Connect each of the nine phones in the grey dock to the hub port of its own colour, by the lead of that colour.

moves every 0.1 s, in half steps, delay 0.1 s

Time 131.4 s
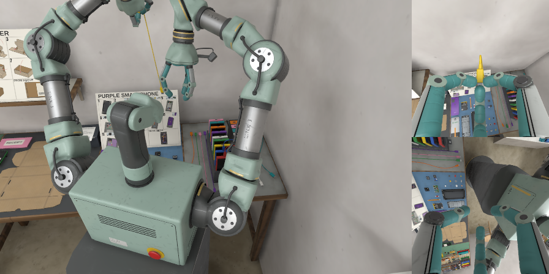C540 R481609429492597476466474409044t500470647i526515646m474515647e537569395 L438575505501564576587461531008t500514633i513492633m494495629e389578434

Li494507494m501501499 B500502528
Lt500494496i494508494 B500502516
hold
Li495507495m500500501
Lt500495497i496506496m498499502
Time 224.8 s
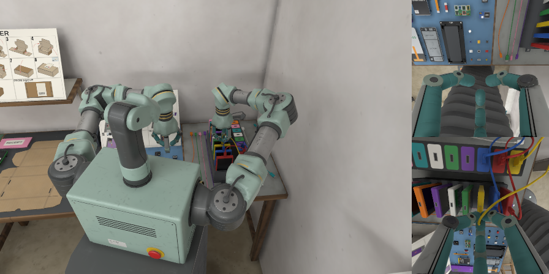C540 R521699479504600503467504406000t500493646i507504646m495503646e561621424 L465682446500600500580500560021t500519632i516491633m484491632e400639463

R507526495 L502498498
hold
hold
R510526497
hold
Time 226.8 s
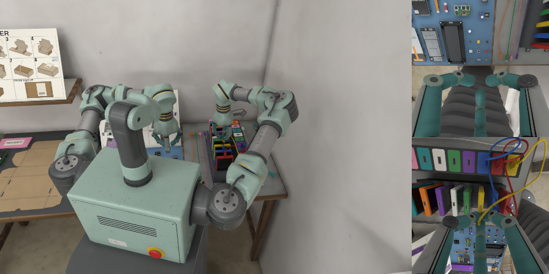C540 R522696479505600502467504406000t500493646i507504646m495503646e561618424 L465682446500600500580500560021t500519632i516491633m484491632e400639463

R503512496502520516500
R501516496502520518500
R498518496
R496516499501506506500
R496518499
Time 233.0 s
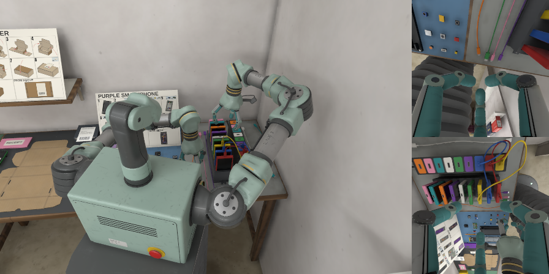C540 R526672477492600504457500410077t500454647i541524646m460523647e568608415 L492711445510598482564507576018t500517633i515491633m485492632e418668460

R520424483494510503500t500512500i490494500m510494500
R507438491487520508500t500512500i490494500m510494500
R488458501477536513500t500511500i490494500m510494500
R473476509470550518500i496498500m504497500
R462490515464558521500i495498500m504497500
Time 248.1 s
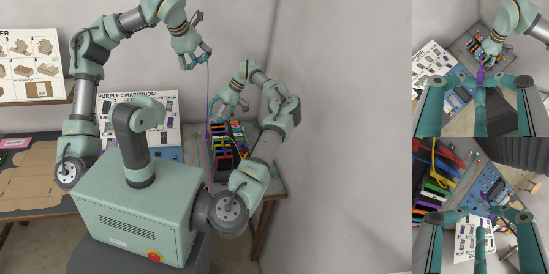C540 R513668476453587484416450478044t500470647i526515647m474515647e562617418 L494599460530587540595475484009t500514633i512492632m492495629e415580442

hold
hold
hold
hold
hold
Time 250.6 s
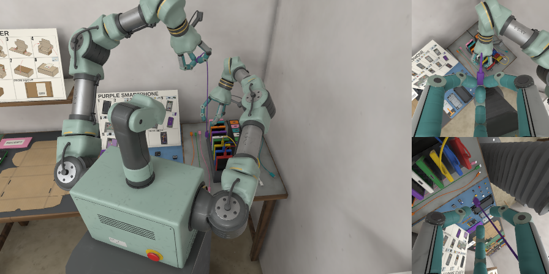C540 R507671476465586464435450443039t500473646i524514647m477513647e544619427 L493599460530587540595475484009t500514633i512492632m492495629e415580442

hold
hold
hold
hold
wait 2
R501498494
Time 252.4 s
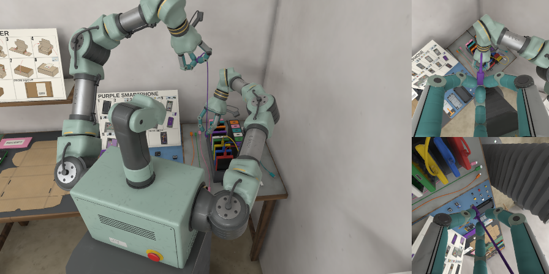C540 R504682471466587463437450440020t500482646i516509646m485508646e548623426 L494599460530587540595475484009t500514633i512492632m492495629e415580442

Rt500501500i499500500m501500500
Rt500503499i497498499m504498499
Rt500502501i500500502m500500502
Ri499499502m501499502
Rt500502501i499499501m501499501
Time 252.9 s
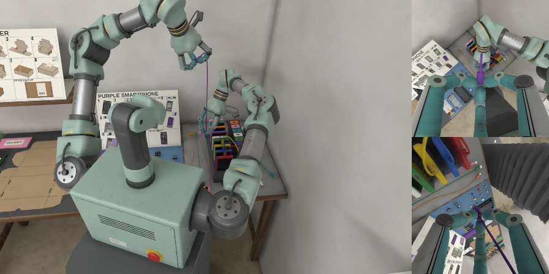C540 R504682471466587463437450441011t500486646i512507645m489506646e548624426 L494599460530587540595475484009t500514633i512492632m492495629e415580442

Rt500503501i497498501m503498501
Rt500504500i496498500m504498500
Rt500505500i496498500m504498500
Rt500505500i495497500m505497500 Lm500499501
Rt500505500i495497499m505497499
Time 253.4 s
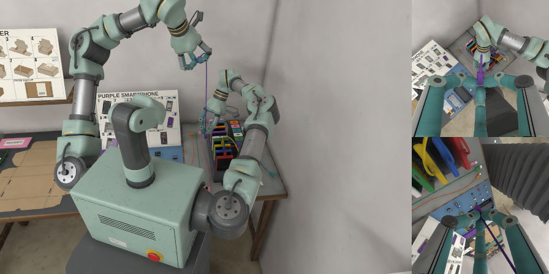C540 R504682471466587463437450441003t500491647i509505647m492505647e548624426 L494599460530587540595475484009t500514633i512492632m492495629e415580442

Rt500500499i494497499m506497499
Rt500499499i497499498m507496498 Lt500496497i496506496m500501500
Rt500505498i493497496m507496496 Lt500495497m501501499
Rt500509496i489495493m511494493 Li495506495m501502499
Rt500512495i485493491m514493491
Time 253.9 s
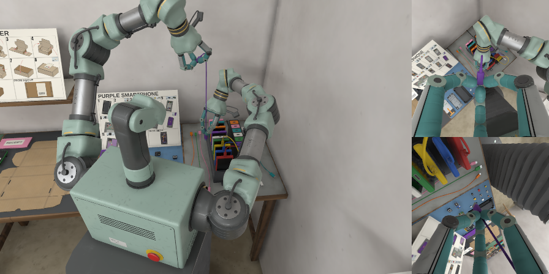C540 R504682471466587463437450440001t500492647i509504648m494503648e548624426 L494599460530587540595475484009t500514633i513492632m493496629e415580442

Lt500496498i496506497m500500501
Lt500497498i497505497m499499501
hold
Lm499499501
Lt500496497i496506496
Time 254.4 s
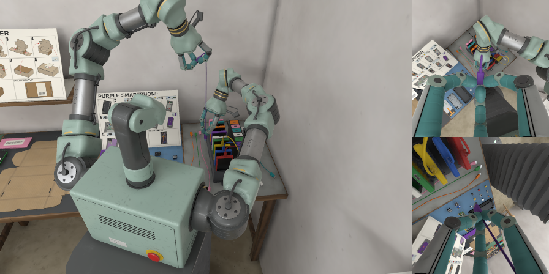C540 R504682471466587463437450440000t500495646i508504648m494504648e548624426 L494599460530587540595475484009t500514633i512492633m493496629e415580442

Lt500497498i497505497
B500500501
Lt500496498i496505496m500500499 B500500508
Lt500496497i495506495m501501499 B501499523
Lt500495497 B502498540
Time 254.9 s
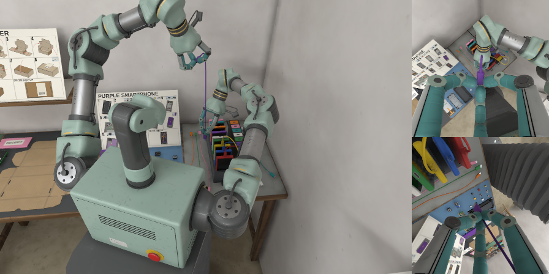C540 R502682472467587463438450440000t500495646i508504648m494504648e548624427 L492599460529587541596475485009t500514633i512492632m493496629e414580442

Lt500497498i497505497m499499501 B503498555
B504498565
B504498572
B504497574
Lt500496497i496506496m501500500 B503497571
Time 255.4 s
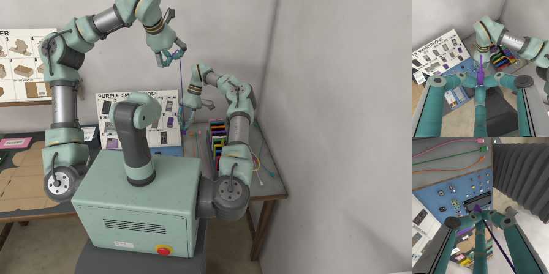C540 R476682479475587456452450428000t500495646i508504648m494504648e532624443 L469599466520587546597475506009t500514633i512492632m492496629e399580432

Lt500495497i495506495m502501499 B503498563
B502499551
Lm501501500 B502499537
Lt500497498i498505498m498499502 B501499520
hold
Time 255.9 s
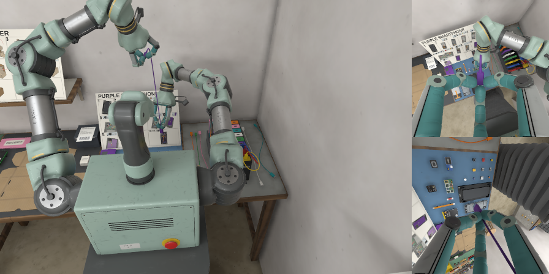C540 R453682480484587453466450420000t500495646i508504648m494504648e513624457 L448599466511587549594474524008t500514633i512492632m494496629e384580418

Lt500496498i497506497m499499501
Lt500496497i495506495m501501499
Lt500495497
hold
Lt500496497i496505496m499499500
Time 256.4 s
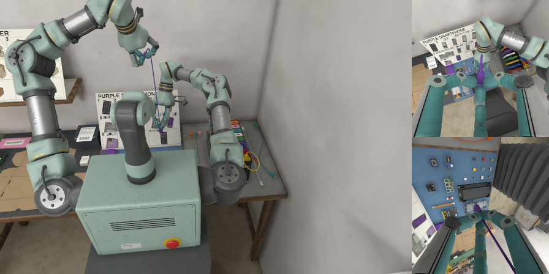C540 R453682480484587453467450420000t500495646i508504648m494504648e512624458 L449599466511587549594475524008t500514633i512492632m494496629e384580418

Lt500497498i498505497m498499501
hold
hold
R503498496 L504500498i497505497
R516498498502498500500 L512510497502506498500t500496497i495505496m501500500
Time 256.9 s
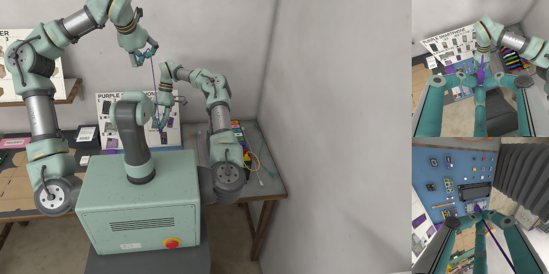C540 R453682481484587453467450420000t500495646i508504648m494504648e512624458 L448599466511587549594475524009t500514633i513492632m492496629e384580418

R534498500502494500500 L528526497506512497500t500495497i494506495m502501499
R569500503504488500500 L554554497509526493500
R600502508504482501500 L582580498515538490500t500497498i497504497m498499501
R626504510506478501500 L605602499519548488500
R641504513506476501500 L617614499520552485500
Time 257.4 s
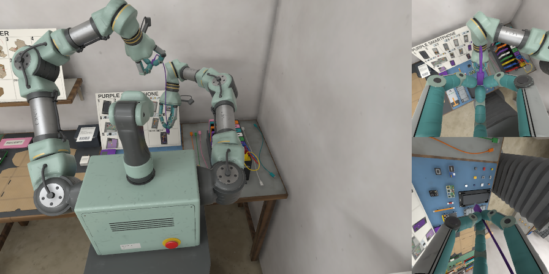C540 R463682482487588454472452417000t500495646i508504648m494504648e518623458 L457607466520583551595471510009t500514633i513492632m493496629e383586423

R647504512506474499500 L621618499520556483500
R649504512508474499500 L621620497520556483500e528638581
R647504512508474499500 L621620497520556483500
R647502512508474499500 L619620497520556483500
R647504512506474499500 L617618497520556483500
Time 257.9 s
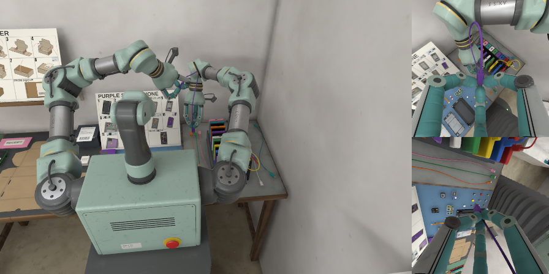C540 R491684485494590456487456411000t500495646i508504648m494504648e535620455 L481630467547573550588463472010t500514633i513492632m491495630e387608438

R647504512506474499500 L611612498520552485500
R645504512508474499500 L590590497516542486500
R644504510508474499500 L566566496513532490500
R642504510508474499500e558508479 L536538496i497505497m501501500
R638508511508474499500
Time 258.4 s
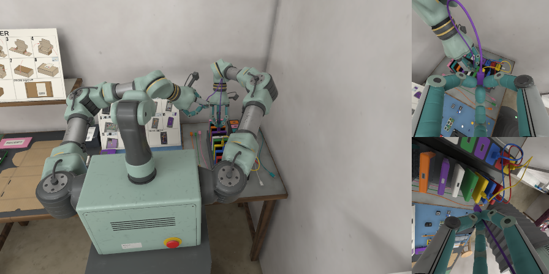C540 R520685489501592460502460408000t500495646i508504648m494504648e550617450 L500649467566564540572461443010t500514633i513492632m491495630e395632446

R626524508506478499500 L504504498502504498500
R608544507504484500500e539540491
R581564506502490500500e530558498 L498498498
R555576503
R530566500
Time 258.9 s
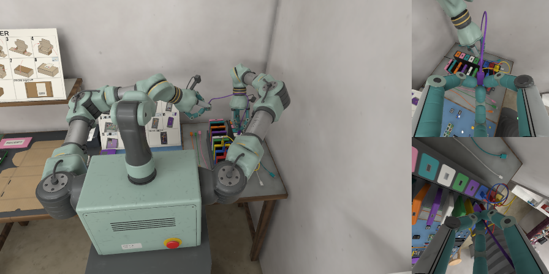C540 R542693491505593463513463408000t500495646i508504648m494504648e560622446 L502651467568562539570461440009t500514633i513492632m492496630e396636446

R514546498
R504524498
hold
hold
hold
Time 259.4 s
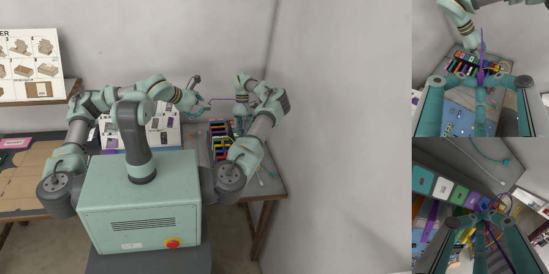C540 R546701491506593463514463408000t500495646i508504648m494504648e562629447 L502651467568562539570461441009t500514633i513492632m492496630e395636446

hold
hold
hold
R494496497 L496496499
R494494497
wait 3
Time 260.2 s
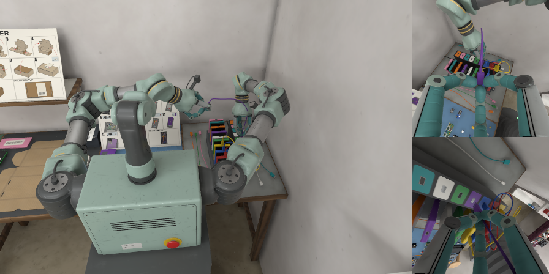C540 R545701491506593463514463408000t500495646i508504648m494504648e562629447 L501651467568562539570461441009t500514633i513492632m492496630e395636446

R500506500500506498500
R502516500498512498500
R502524500498516498500
R500524498498514500500
R498520496
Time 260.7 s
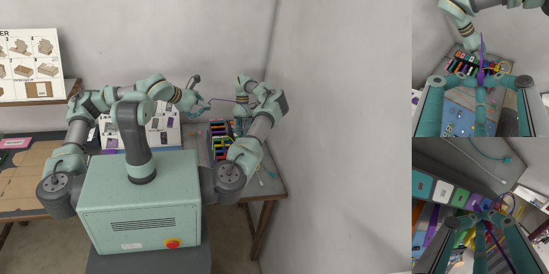C540 R545703492504592462508462408000t500495646i508504648m494504648e561630447 L501650468568562539570461441009t500514633i513492632m492496630e395636446

R497516494
R497514494
R498514496
hold
hold
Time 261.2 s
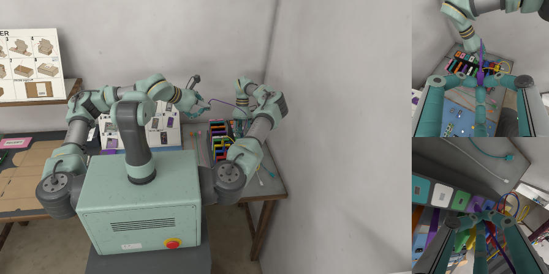C540 R545706492503592462506462408000t500496646i508505648m494505648e561633448 L501650467568562539570461441009t500514633i513492632m492496630e395636446

hold
hold
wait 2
R500512496
R500518498
R500522498
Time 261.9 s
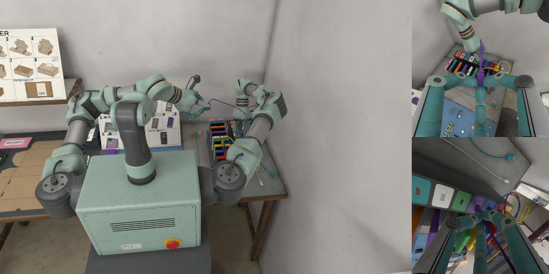C540 R545706492503592462506462408000t500496645i509506648m494505648e561633448 L501650467568562539570461441009t500514633i513492632m492496630e395636446

R502526498
hold
Lt500496497i496505496
Lt500495497i495506496m501501499
hold
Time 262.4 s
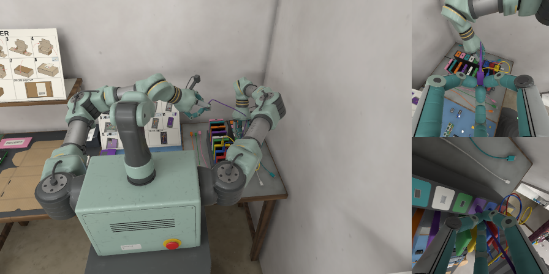C540 R545708492503592462506462408000t500497645i509507648m494506648e560634449 L501650467568562539570461441009t500514633i513492632m492496630e395636446

hold
R500512496 Lt500496498i496505497m499499501
R500508496t500505497m513490491 Lt500497498i497504498
R498502496t500501498i490493493m508493493
R498498496t500492501i499498497m498498497
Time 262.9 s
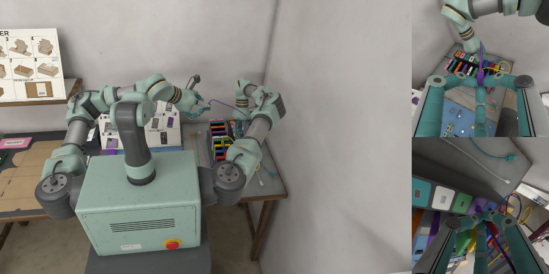C540 R545708492503592462506461408000t500497645i509506648m494506648e560634449 L501650467568562539570461441009t500514633i513492632m492496630e395636446

R498496496500500500500t500486502i506502499m492502499 Li497504497
Rt500486502i507502499m491503499
Ri508503500m491504500
R498490496t500497500i504502500m496502500
R498478496i501501500
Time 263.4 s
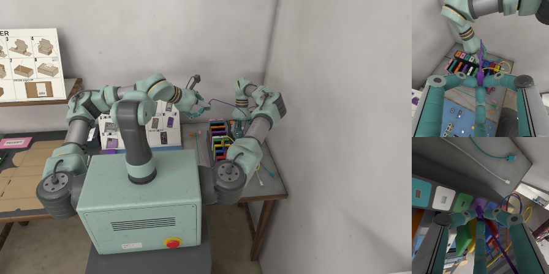C540 R545708492503592461506461408019t500482646i515509646m485509646e560634449 L501651468568562539570461441009t500514633i513492632m492496630e395636446

R498464500t500497500i503502500m498502500
R500438514502500500500
R502418528504498500500t500498500i501501500m499501500
R499396536508492503500
R490386533511484507500
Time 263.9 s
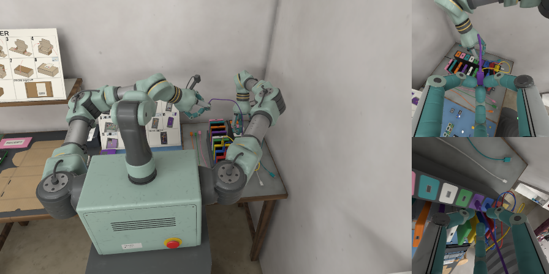C540 R545699495503593462506462408025t500480646i518510646m483510646e559630449 L502650468568562539570461441009t500514633i513492632m492496630e395636446

R473378511514466518500 L495496495
R456374483518448530500 L495494495502500498500
R440374459521432540500 L493488491
R432374444524424543500 L491484491503500494500
R428374439526420547500 L487482490505500493500
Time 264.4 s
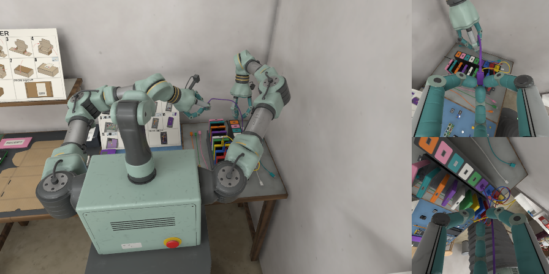C540 R539676496497596473537476410025t500480646i517510646m483510646e560617445 L501650467568562539570460440009t500514633i513492632m492496630e395636446

R428374439524418547500 L483480490505500491500
R426374439524416547500 L483480490505500491500
R426374439524416547500 L483480492505500491500
R426374439524416547500 L485482492505500491500
R428374439524418549500 L487484492
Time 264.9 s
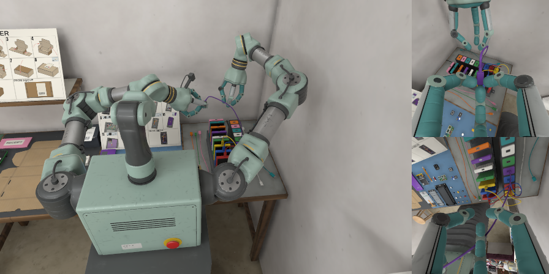C540 R525652485478596482582508443025t500480646i517510646m483510646e569607434 L498646466571556541568459439009t500514633i513492632m492496630e391637446

R428374439524418549500 L491488493
R428376441524418547500 L493492495502500498500
R428380443524418547500
R430390444522422546500
R442426453519434538500
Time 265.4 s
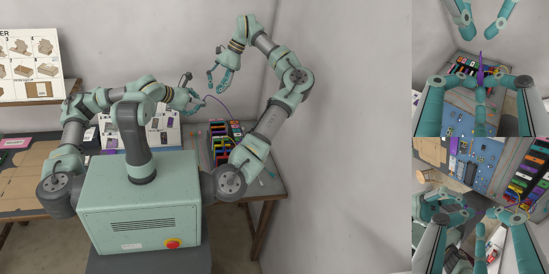C540 R511629474459589480591541497025t500480646i517510646m483510646e570601430 L497645465573554542567458438009t500514633i513492632m492496630e389637445

R455470465514450529500
R475518479508470517500
R489546489
R495548495500494504500
R498536496
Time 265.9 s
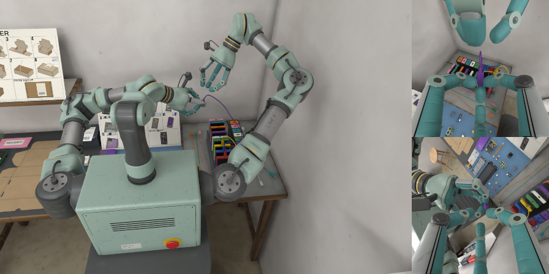C540 R504626469452583474580554524025t500480646i517510646m483510646e570603431 L497645465573554542567458439009t500514633i513492632m492496630e389637445

L498496496
hold
hold
hold
hold
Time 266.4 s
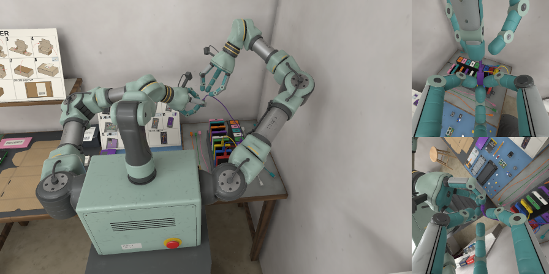C540 R504630469451583473580555525025t500480646i517510646m483510646e571606431 L497645465573554542567458438009t500514633i513492632m492496630e389637445

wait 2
R495506495500502500500t500504500i497498500m503498500
R493514493
R489526489498504502500t500505500i496498500m504497500
R486534488496504502500t500501499i498499499m502499499
R486534488497506504500t500504498i494496497m506496497
